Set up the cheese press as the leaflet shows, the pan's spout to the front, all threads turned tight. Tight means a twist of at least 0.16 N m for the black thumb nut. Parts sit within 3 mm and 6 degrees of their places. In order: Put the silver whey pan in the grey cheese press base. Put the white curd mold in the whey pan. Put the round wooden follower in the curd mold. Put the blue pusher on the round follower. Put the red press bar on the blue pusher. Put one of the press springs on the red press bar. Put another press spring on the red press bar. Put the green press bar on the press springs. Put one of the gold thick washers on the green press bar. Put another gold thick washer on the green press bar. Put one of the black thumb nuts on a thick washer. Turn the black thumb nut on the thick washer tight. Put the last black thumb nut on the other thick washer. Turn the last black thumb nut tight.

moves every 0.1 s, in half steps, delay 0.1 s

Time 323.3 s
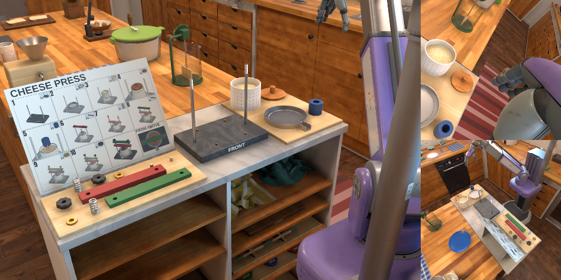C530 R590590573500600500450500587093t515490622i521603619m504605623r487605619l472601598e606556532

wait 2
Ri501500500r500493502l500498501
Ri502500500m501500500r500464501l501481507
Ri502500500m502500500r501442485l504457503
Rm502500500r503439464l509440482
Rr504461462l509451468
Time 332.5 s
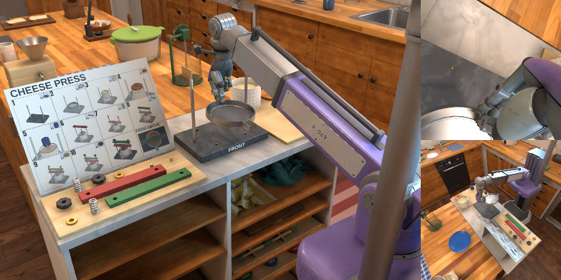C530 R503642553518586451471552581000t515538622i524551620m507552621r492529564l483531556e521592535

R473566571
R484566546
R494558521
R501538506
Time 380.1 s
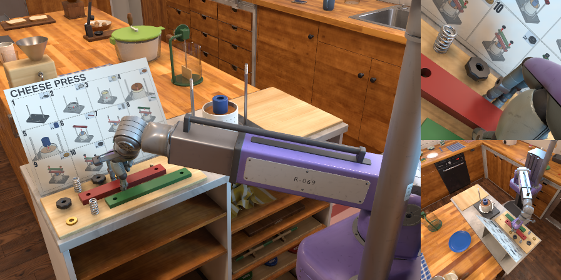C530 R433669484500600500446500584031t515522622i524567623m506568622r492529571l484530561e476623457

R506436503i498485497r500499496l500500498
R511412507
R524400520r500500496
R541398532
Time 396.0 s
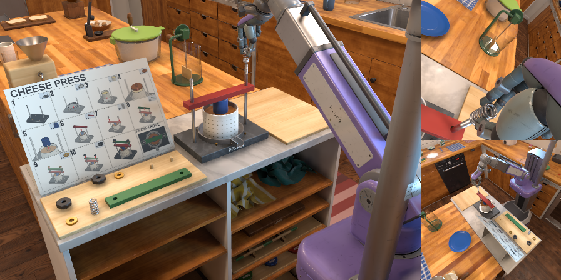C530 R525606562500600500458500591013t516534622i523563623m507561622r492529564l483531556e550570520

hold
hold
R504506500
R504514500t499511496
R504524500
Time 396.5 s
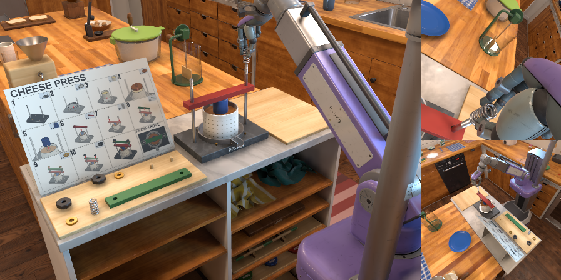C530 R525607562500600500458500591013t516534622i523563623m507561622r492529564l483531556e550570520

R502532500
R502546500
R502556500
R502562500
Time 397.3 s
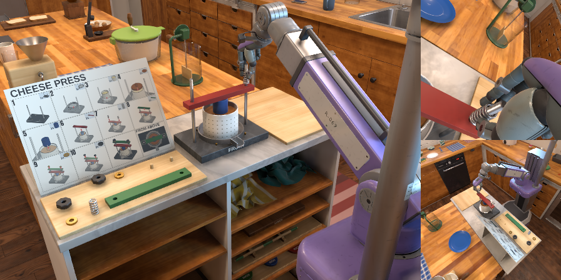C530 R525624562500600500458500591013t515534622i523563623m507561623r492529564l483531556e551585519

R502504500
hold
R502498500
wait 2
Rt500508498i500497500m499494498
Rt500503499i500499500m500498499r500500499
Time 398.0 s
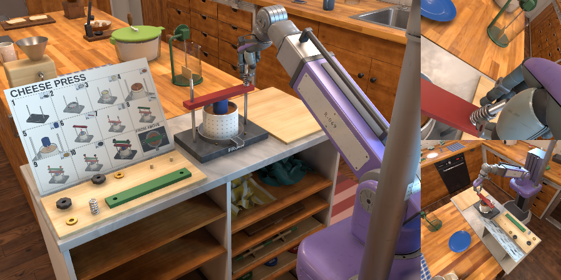C530 R525626562500600500458500591013t515534622i523563623m507561623r492529564l483531556e551587518

Rt500499500i500501500m500501500r500500499
Rr499500500
Rt500499500i500501500m500501500r499500500
Ri500502500m500501500r500500499
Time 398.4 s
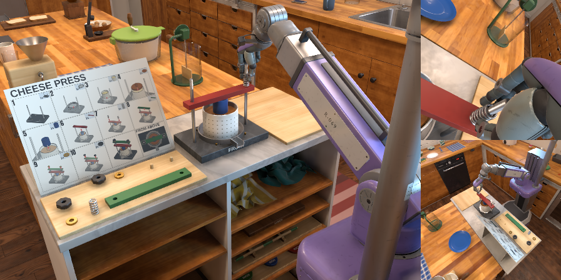C530 R525626562500600500458500591017t515532622i524564623m507563623r492529564l483531556e551587518

Rt500497500i500503500m500503500r500500499
Rt500495500i500506500m500506500r500500503l500500503
Rt500495500i500504500m500505500r499501507l499500508
Ri500502500r499501506l500500507
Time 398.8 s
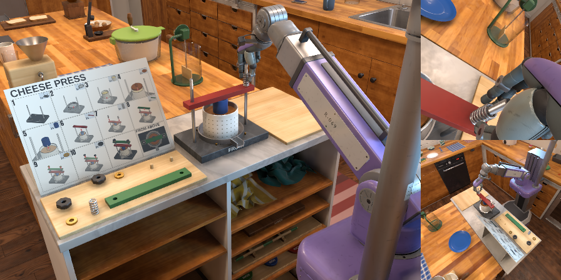C530 R525626562500600500458500591024t515528622i524568623m507567623r492529566l483530558e551587518

Rl500501509
Rr500501503
R502494500r500501503l500501505
R502476500r500501503l500502504
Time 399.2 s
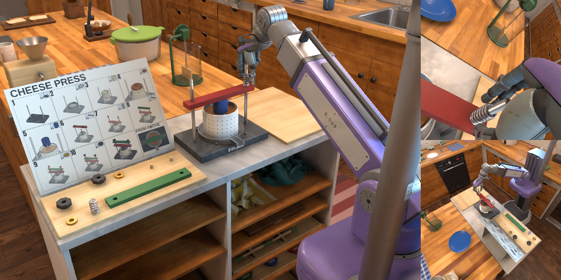C530 R525626562500600500458500591028t515526622i524569623m507569623r492530574l482531566e551587518

R502452500r500501503l500501502
R502430500l500501502
R500420496t500499500i500501500m500501500l500501502
R486424483t500497500i500502500m500503500
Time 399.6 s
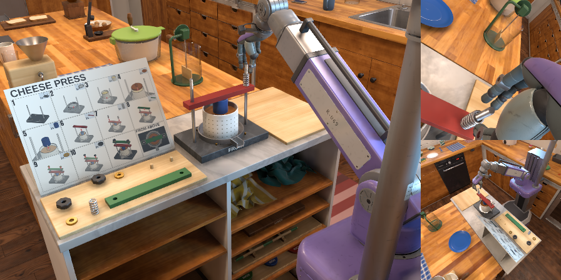C530 R525616562500600500458500591028t515526622i524569623m507569623r492531577l482532569e551580519

R468438465
R446456441500498500500
R428472423500496500500i500501500
R419488413500496500500
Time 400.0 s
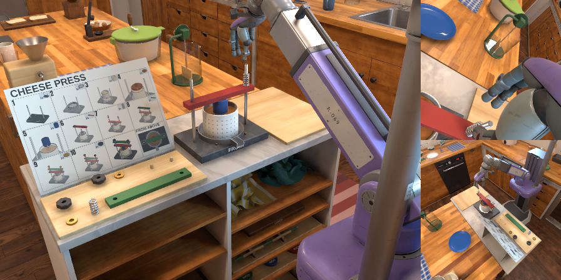C530 R518605554500600500458500591033t515524622i524571623m507572623r492532578l482533570e546570514

R419500411500494500500
R419510411
R421514413498494502500
R421520413498494502500
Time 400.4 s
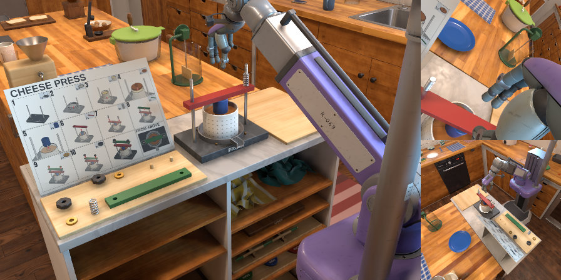C530 R502605537501600501455499589033t515524622i524572623m507572623r492532578l482533570e533570500

R421524413498494502500
R421528413500494500500
R421530415500492500500
R424532417498492500500
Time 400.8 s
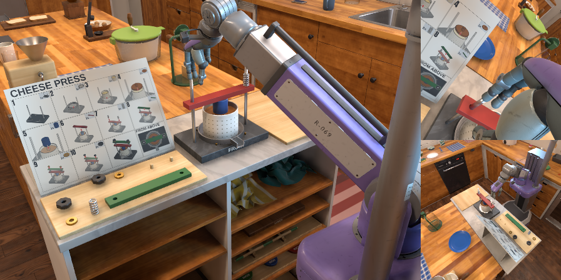C530 R486610520500600501452499588033t515524622i524572623m507572623r492532578l482533570e521574487

R424536417498492502500
R426536417498492502500
R426538417498492502500
R426540417500492500500
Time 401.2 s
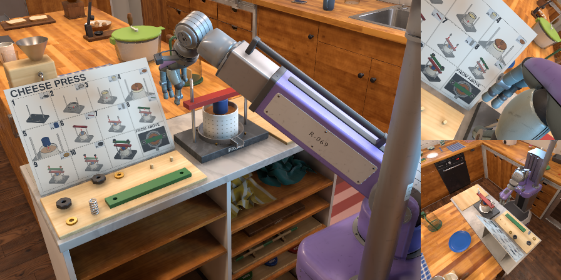C530 R470618504500600501447500585033t515524622i524572623m507572623r492532578l482533570e509579474

R426544417500492500500
R428544421498492502500
R426546421498490502500
R426548423498490502500
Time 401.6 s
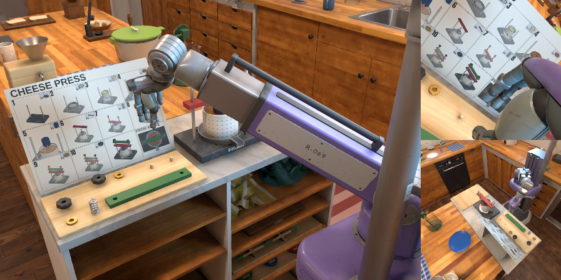C530 R455626488500600501443500582033t515524622i524572623m507572623r492532578l482533570e497586462

R426550423500490500500
R426552423498488500500
R426554425498488500500
R427558427498486502500
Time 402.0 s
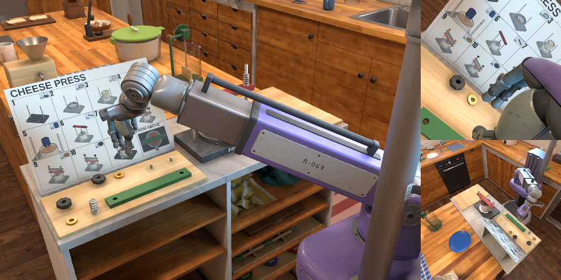C530 R440637473501600500437500578033t515524622i524572623m507572623r492532578l482533570e485594451

R431560430500486502500
R436564438500486502500
R445564449498486502500
R465556469498488502500
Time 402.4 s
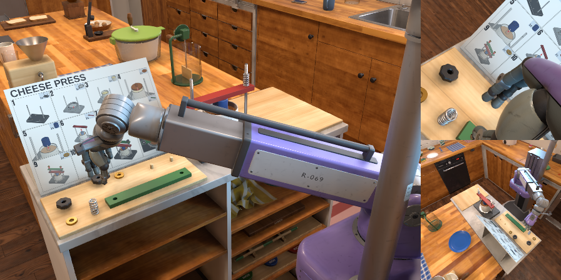C530 R427649459500600501430500572033t515524622i524572623m507572623r492532578l482533570e474604441

R485544485
R498524496
R502510500
hold
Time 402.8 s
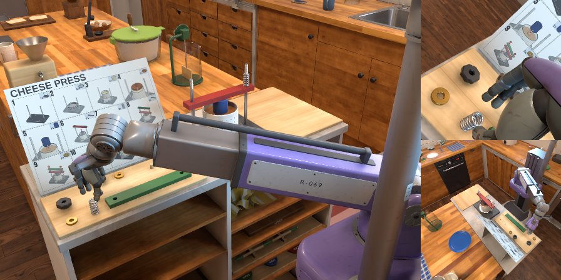C530 R423657456500600500427500569033t515524622i524572623m507572623r492532578l482533570e471612438

hold
hold
R502510502
R502524502
R502532502
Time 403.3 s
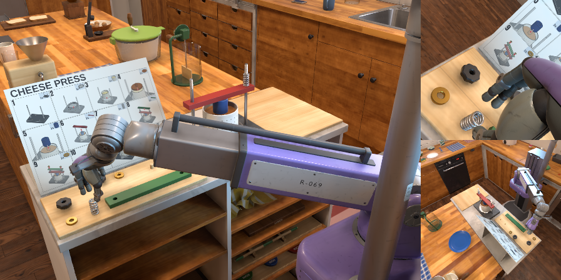C530 R423658456499600500427500569033t515524622i524572623m507572623r492532578l482533570e471612439

R502528500500498500500
R502524500
R502516500
R502508502
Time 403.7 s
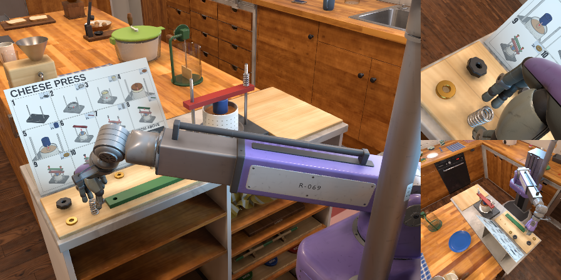C530 R423664456500600500427500568033t515524622i524572623m507572623r492532578l482533570e471617439

hold
hold
Rt500504500i500495500m500496500
Rt500505500i500493500m500495500
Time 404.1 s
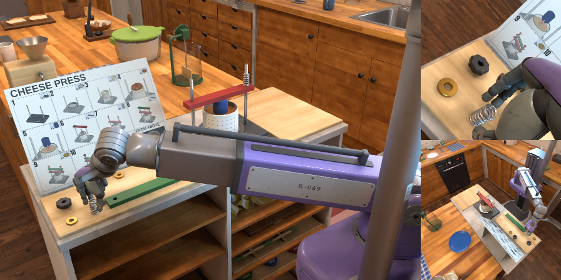C530 R423665456500600500427500568033t515524622i524571623m507572623r492532578l482533570e471619439

Rt500505500i500493500m500495500
Rt500504500i500492499m500495500
Rt500504500i500493499m500495500
Rt500504500i500494499m500495500
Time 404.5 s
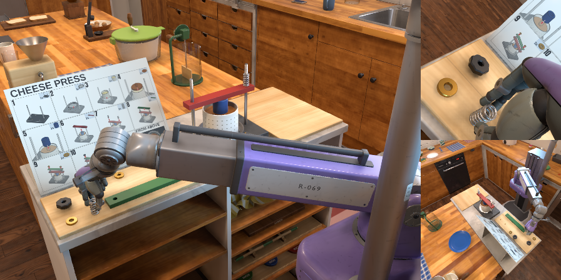C530 R423665456500600500427500568019t515529622i524562623m507565623r492532578l482533570e471619439

Rt500499500i500499500m500495500
Rt500499500m500495500
Rm500495500
Rt501506499i499498500m500499500
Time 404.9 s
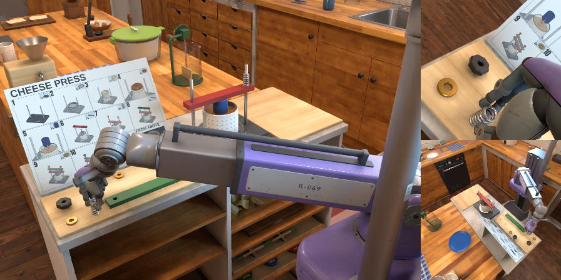C530 R423665456500600500427500568017t515529622i524560622m507560623r492532578l482533570e471618439

Rt501511497i499495499m499498498r500499497l501499498
Rt501509498i499497500m500500499r500499496l501499496
Ri500496499m500498498r500499496l502499496
Rt501508498m500497499r500499496l502499496
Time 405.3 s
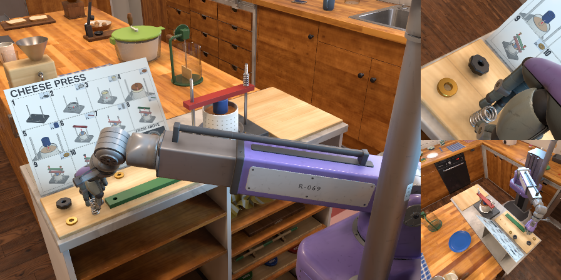C530 R423665456500600500427500568014t515531622i523560622m506560623r492531575l482532567e471619439

Ri499495499m500496498r500499496l502500496
Rr500499496l501500496
Rr500499496l501500496
R502494500t500509497r500499496l501499496
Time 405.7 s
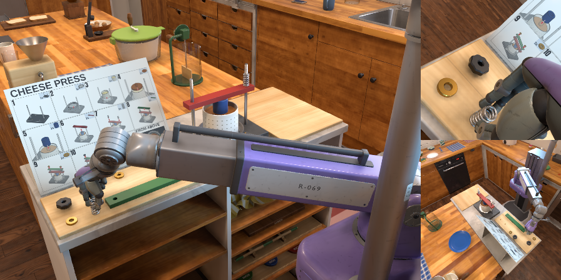C530 R423665456500600500427500568014t515531622i524559622m507560622r492530571l483531562e471619439

R502476500r500499496l500500497
R502452502r500499496l500500498
R509428509
R518414520t501509497r500500497
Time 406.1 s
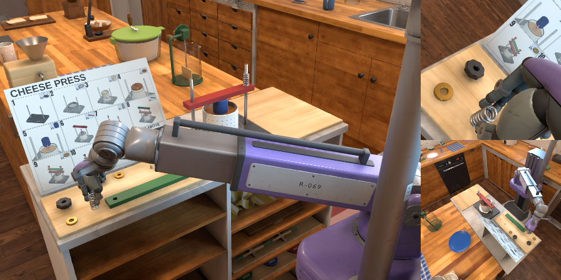C530 R423659457500600500427500568014t514531622i523559622m507560622r492528567l483531558e471615439

R532410539500502500500
R544412556t502509497m499496499l501500500
R553418567500502498500r499501498
R557426573500502498500t502510497i499495499l501500500
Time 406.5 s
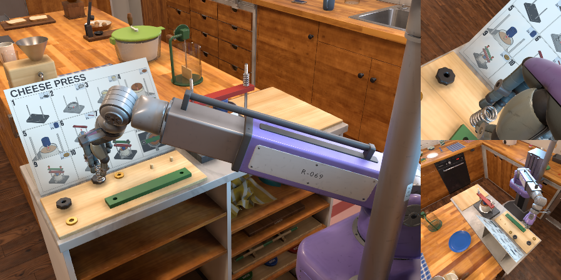C530 R429642465500600500427500569014t514531622i523559622m506560623r492528565l483531558e475601444

R562430576t501512496i499494498m500495498r499500497
R564434578500502500500
R564438580
R564440580500504500500
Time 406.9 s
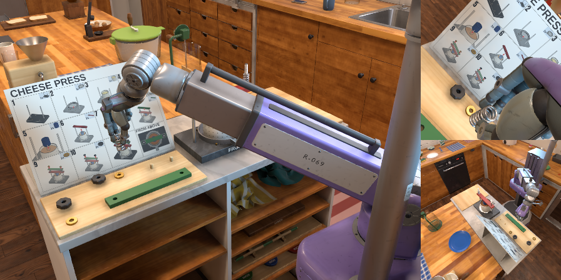C530 R441629479500600500428500569013t515531622i524559622m506560623r492529564l483531557e485590456

R564442582
R566444584
R566446584502502500500
R568448584
